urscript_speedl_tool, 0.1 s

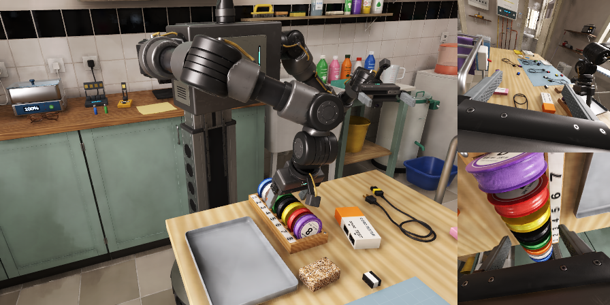R 138 442 686, -17 88 44, -93 0 -36, 88. L 457 238 862, -5 7 -100, -100 -2 5, 110. Base. Camera 509, -1 40 91, 100 3 0

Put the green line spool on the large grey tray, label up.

speedl(in_tool([0.006, -0.001, 0.049, 0.00, 0.00, 0.00]), a=5) # right
rq_move(51) # right
speedl(in_tool([0.000, 0.000, 0.000, 0.00, 0.00, 0.00]), a=5) # left
rq_move(0) # left
set_base([0.000, 0.000, 0.00])
